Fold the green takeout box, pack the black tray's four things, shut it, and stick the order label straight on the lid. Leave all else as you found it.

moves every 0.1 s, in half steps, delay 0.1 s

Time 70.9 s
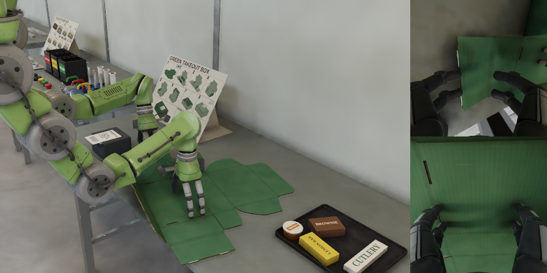C525 R484680511501600501461499592126t519426645i518571646m482570647r482429646e427631459 L448673573514594469536466413051t518531630i518464632m482464631r482531631e382617543

L512478479481502494500i500510498m500510498
L512488479485500496500i500510498m500510499
L510496483489500498500i500509499
Lm500506501
hold
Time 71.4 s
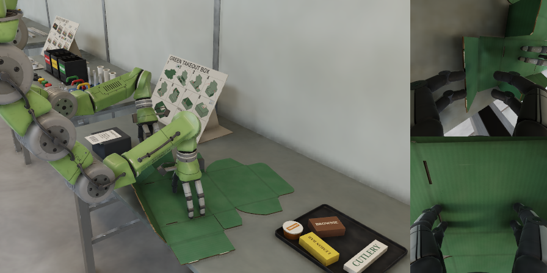C525 R484680511501600501461499592126t519426645i518571646m482570647r482429646e427631459 L449667571518589459534455417043t518531630i518472628m482473628r482531631e382615545

Li500502502m500501502
Li500500502m500499503
Li500498503m500497504
L505512494i500497503m500496504
L501518504505500504500i500497503m500496504
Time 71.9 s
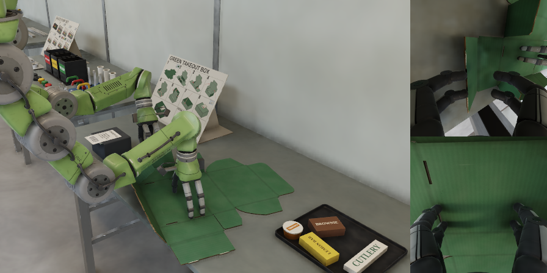C525 R484680510501600501461499592126t519426645i518571646m482570647r482429646e427631459 L449667571518589459534455418042t518531630i518473629m482473629r482531631e382615545

L496526518515500507500i500497503m500496504
L493528525519500509500
L491530529520500508500m500499501
L495550521521500509500i500499499m500500498
L500572507521500509500
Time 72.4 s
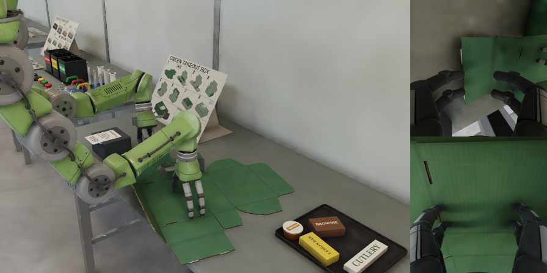C525 R484680510501600501461499592126t519427645i518572646m482571646r482429647e427631459 L447673577512595472537469412046t518531630i518469632m482469633r482531631e382616544

L504554499513500505500
L505522494i500500499
L510504486
L513498476
L516474474497500500500
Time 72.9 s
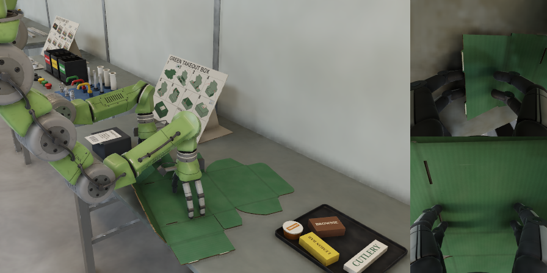C525 R484680510501600501461499592126t519427645i518572646m482571646r482429647e427631459 L447682575509597479537477410046t518531630i518469630m482469631r482531631e382619541

L515450472493500497500
L514436475
L514434475
L516434471
L519438465
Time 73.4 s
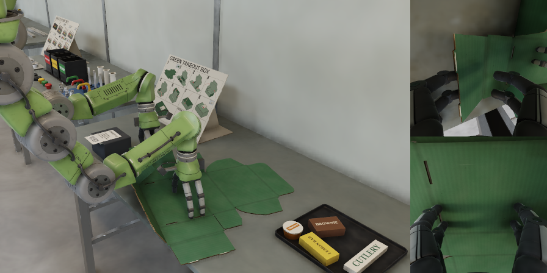C525 R484680510501600501461499592126t519426645i518572646m482571647r482429647e427631459 L450667568511597477537474411047t518531630i518469631m482469631r482531631e381616539

L522444458498500501500
L524450451496500501500i500501500
L527458444494502499500
L529466440494502499500m500501499
L529474438492500499500
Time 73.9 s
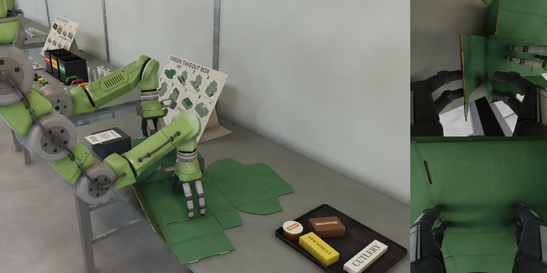C525 R484680510501600501461499592126t519426645i518572646m482571647r482429647e427631459 L455653555511596475536472411047t518531630i518468631m482468631r482531631e383611537

L531482436490500497500
L531488434490500497500m500501500
L531496434488500496500i500501500
L530504435488500496500
L526510447488500496500
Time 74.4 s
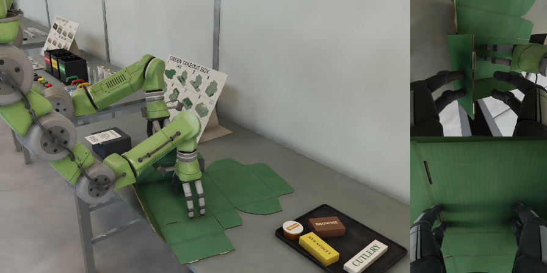C525 R484680510501600501461499592126t519427645i518572646m482571646r482429647e427631459 L463649538514593467536464414046t518531630i518469630m482469630r482531631e385612534

L506504498497500500500
L484496553507500503500m500499500
L472498581511500505500
L470506585512500506500
L470516585513500505500
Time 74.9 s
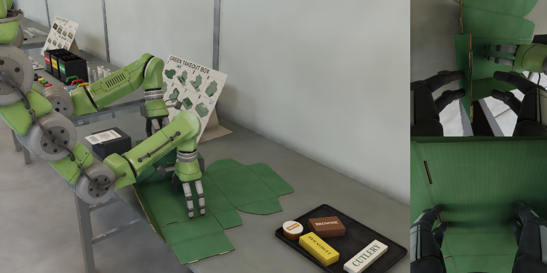C525 R484680510501600501461499592126t519427645i518572646m482571646r482429647e427631460 L460649545513594469536466413046t518531630i518469631m482469630r482531631e385612535

L470524582513500505500
L473526576
L479522567505500504500
L486516549
L494512529
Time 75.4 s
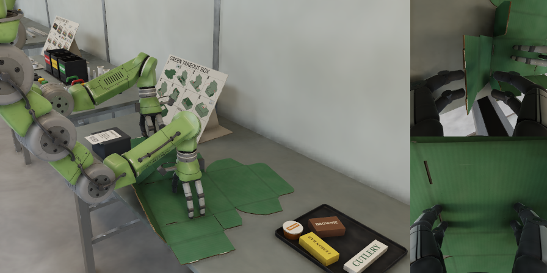C525 R484680510501600501461499592126t519427645i518572646m482571646r482429647e427631459 L452654564510596476537474411046t518531630i518469631m482469630r482531631e383610539

hold
L502504503
hold
hold
R494484492t499507502i500494502m500494501r500507501 L510470493501482504500t500501501i500498501m500498502r500502501
R494438492t499517505i500478505m500479505r500522504 L514444488501466509500t500505507i500492509m500493510r500508509
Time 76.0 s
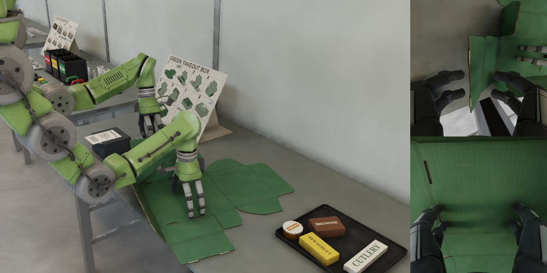C525 R483680510501600501461500592126t519427645i518572646m482571646r482430647e427631459 L451655566510597476538474411046t518531630i518469631m482469630r482531631e383610540

R499424496502502499500t500527504i500461504m500461504r500539503 L511454487503468510500t500510513i500490514m500491514r500509514
R494444492502506499500t500533502i500450499m500450499r500549498 L501480487500478507500t500515514i500486513m500487513r500514513
R489464488499508498500t500489497i500513496m500513496r500488496 L497494490501482504500i500490508m500490508r500510508
R493478493499506498500t500483497i500523496m500524496r500478497 L498498494i500494503m500494503r500506503
Rt500488496i500522496m500523496r500478497
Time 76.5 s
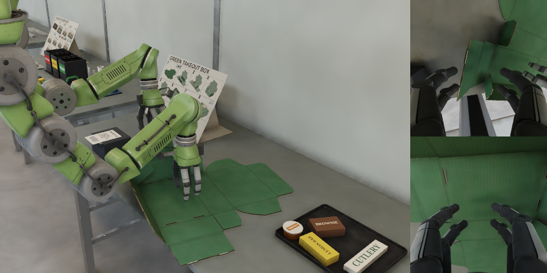C525 R483666508501600500465500594078t518448650i518541650m482541651r482460650e428630460 L453647564509597480560478423078t518547647i518453646m482453646r482547646e384607539

Rt500508498i500499497m500499497r500502498
Rt500515499i500492499m500492499r500508499 L500500500
R499498498t500516494i500489497m500489498r500511495 L499498498
R497492495500502500500i500488492m500488493r500511490 L498498497500498500500
R495480493502506499500t500505497i500487488m500488489r500513485 L498498494501494502500
